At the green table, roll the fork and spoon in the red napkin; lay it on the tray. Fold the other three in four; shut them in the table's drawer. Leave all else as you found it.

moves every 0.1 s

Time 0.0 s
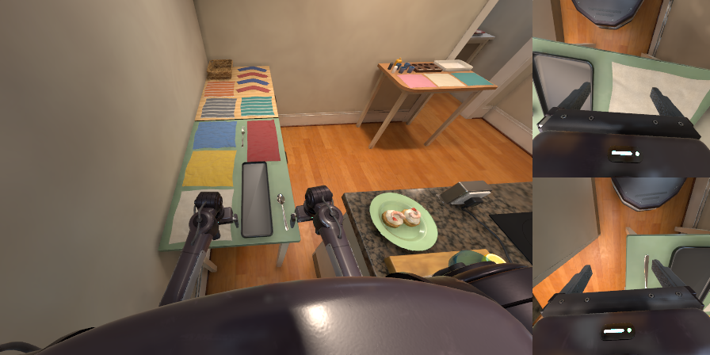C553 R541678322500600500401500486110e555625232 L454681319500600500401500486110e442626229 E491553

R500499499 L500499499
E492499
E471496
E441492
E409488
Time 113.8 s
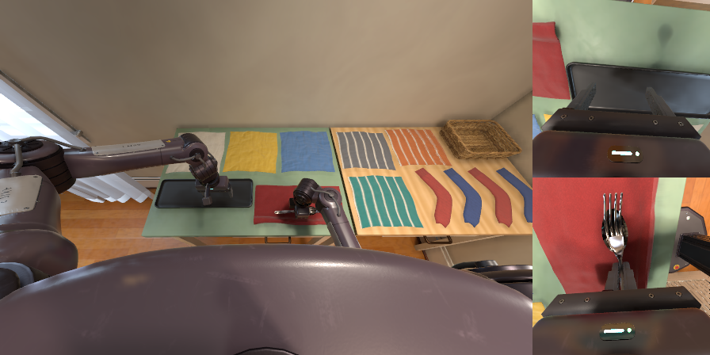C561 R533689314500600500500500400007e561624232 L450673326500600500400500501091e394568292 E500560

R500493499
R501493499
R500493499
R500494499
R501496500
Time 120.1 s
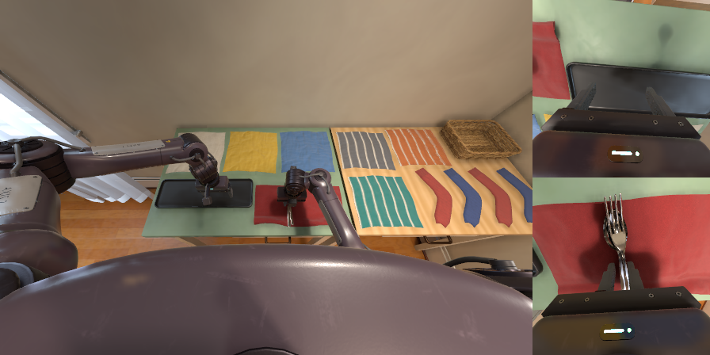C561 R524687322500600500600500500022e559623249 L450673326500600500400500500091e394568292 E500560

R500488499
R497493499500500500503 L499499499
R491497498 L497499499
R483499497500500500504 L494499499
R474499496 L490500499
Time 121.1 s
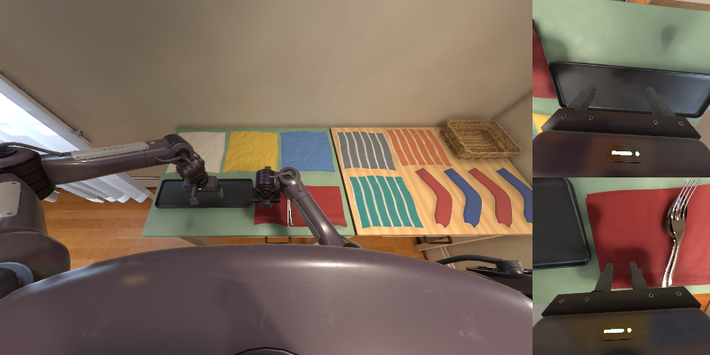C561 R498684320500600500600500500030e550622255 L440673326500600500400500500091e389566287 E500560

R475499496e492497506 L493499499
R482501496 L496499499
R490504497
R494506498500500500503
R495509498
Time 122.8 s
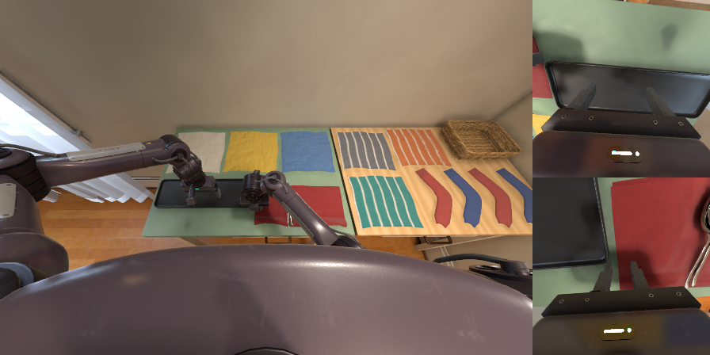C561 R489688318500600500600500500033e548621258 L438673326500600500400500501091e388566286 E500560

R503500495
R502501496
R502503497
R501504498
R501505499
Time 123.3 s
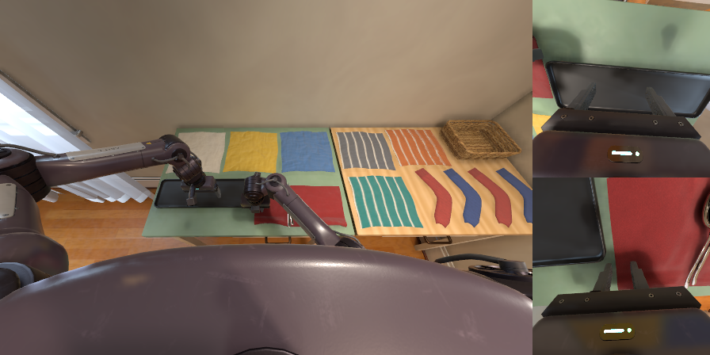C561 R489690316500600500600500500033e550621258 L438673326500600500400500500091e388566286 E500560

R501506499
R501506499
R501505500
R501504499
R501502499
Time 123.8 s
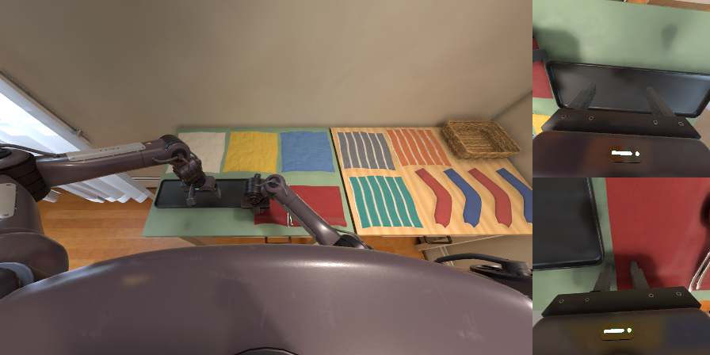C561 R489692316500600500600500500033e551621260 L438673326500600500400500501091e388566286 E500560

R501502499
hold
hold
R502502499500500501494
R503502498500500501489
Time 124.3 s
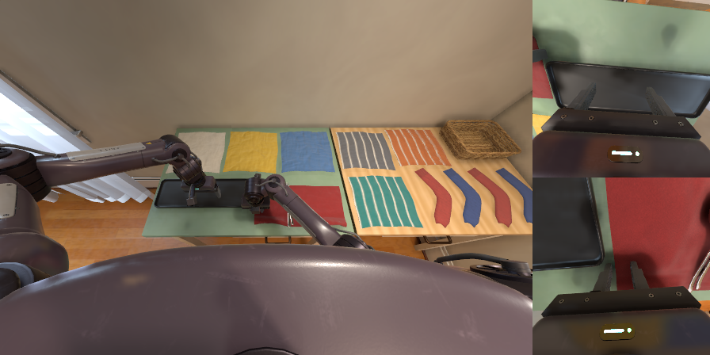C560 R490692317500600500600500500033e551621260 L438673326500600500400500500091e388566286 E500560

R504502498
R505502499500500500483
R505502498
R504502498500500501490
R504502498
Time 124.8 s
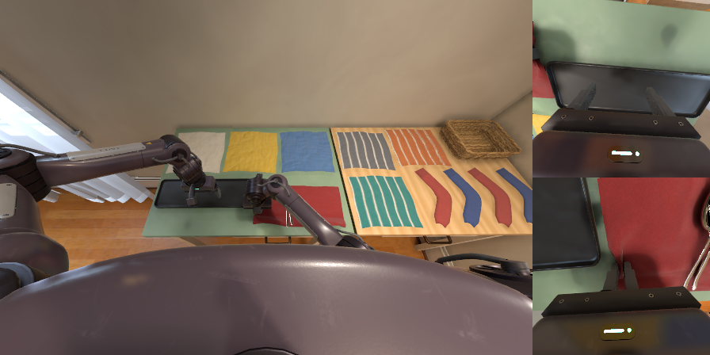C560 R491692317500600500600500500010e552621259 L438673326500600500400500501091e388566286 E500560

R504502498500500500497
R504502498
R504502498
R505502498
R505502498
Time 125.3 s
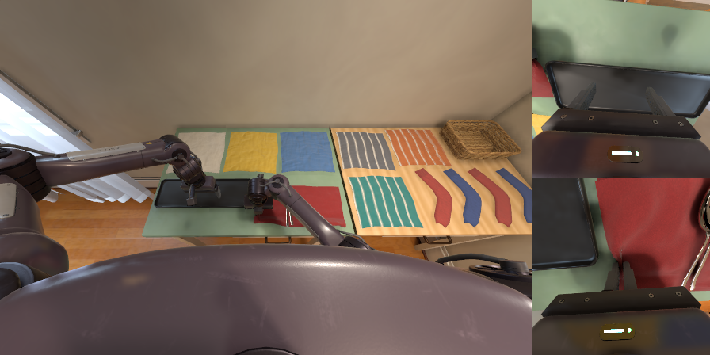C560 R492692317500600501600500500008e553621258 L438673326500600500400500500091e388566286 E500560

hold
R504502499
R504500499
R504496499
R504491499
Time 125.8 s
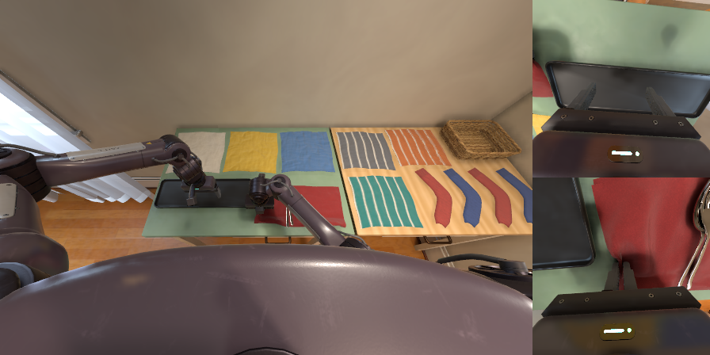C561 R493691316500600500600500500008e553621258 L438673326500600500400500501091e388566286 E500560

R504487498 L501499499
R505485498
R504485499
R504489499
R503493500
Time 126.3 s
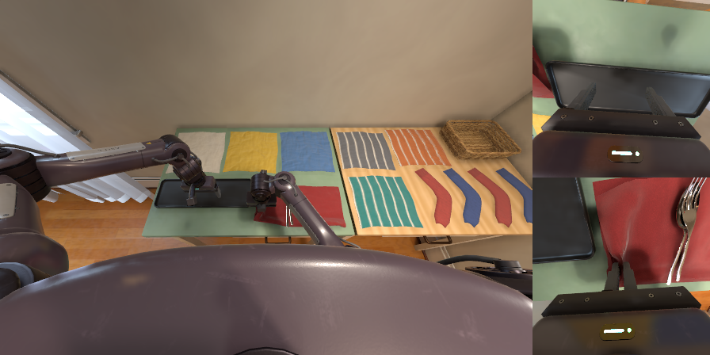C561 R495685316500600500600500500008e550622253 L438673326500600500400500500091e388566286 E500560

R502496499
hold
hold
hold
R499503499
R498507500
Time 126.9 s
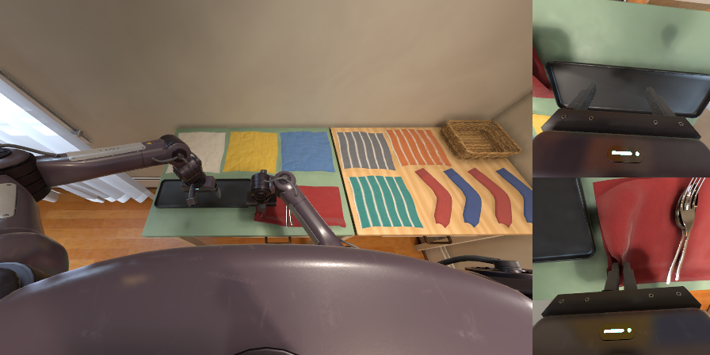C561 R495685316500600500600500500008e549622253 L438673326500600500400500501091e388566286 E500560

R497510500
R496512499
R496511499
R497508499500500500513
R499503499
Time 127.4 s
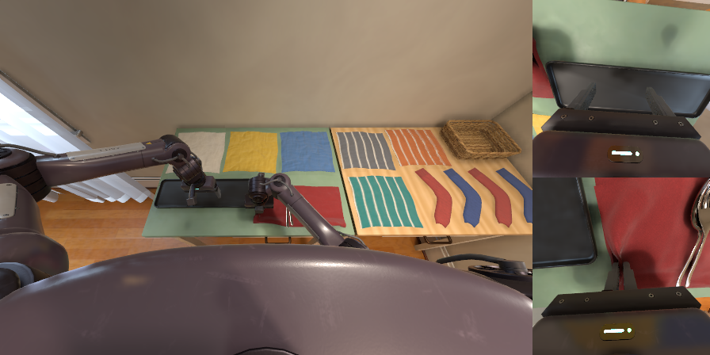C561 R493691316501600500600499500008e552621258 L438673326500600500400500501091e388566286 E500560

hold
hold
hold
hold
R501499499500500500516
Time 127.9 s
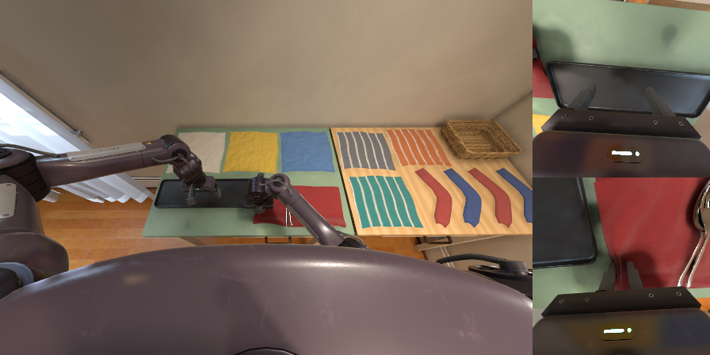C561 R493691316500600500600500500021e552621258 L438673326500600500400500500091e388566286 E500560

R500497499
R498495499500500500518
R497494499500500499500
R498494499
R499497499
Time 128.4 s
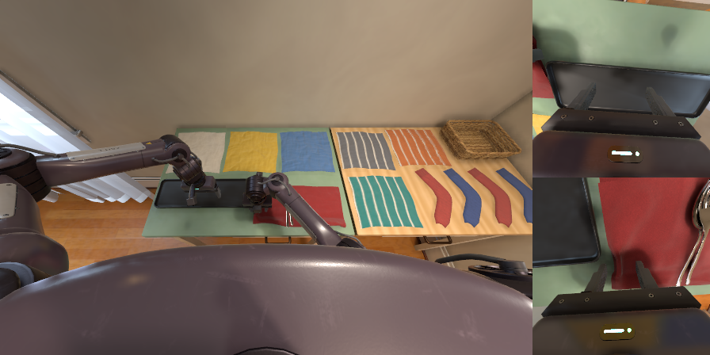C561 R492689316501600500600499500052e550621257 L438673326500600500400500500091e388566286 E500560

R500501499
R501503499
R502503499
R501504499
R501505499
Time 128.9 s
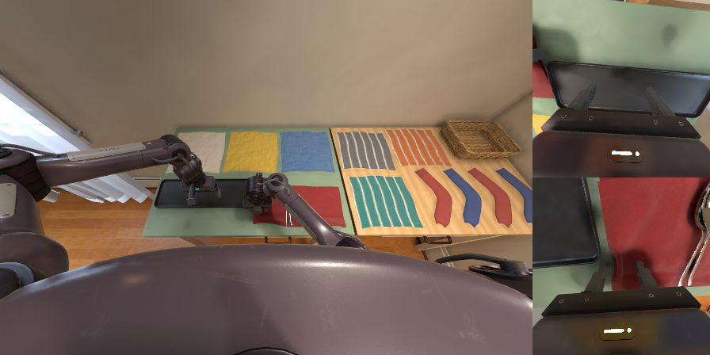C561 R491690316501600500600499500052e551621258 L438673326500600500400500501091e388566286 E500560

R501505499
R501505500
R501505500
R501503499
R501502498
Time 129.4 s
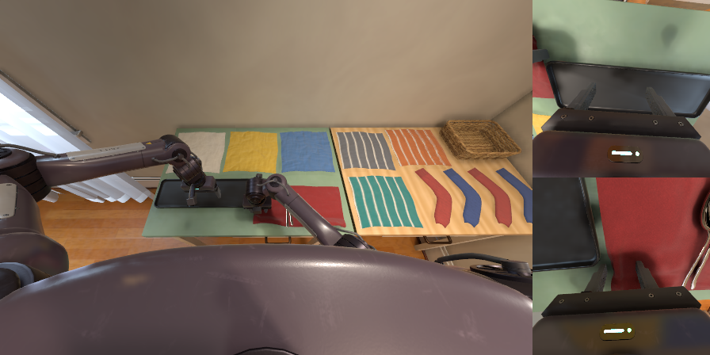C560 R491693317502600500600498499052e551621260 L438673326500600500400500500091e388566286 E500560

hold
R501502498500500500500
hold
R501502498500500500495
R502502498
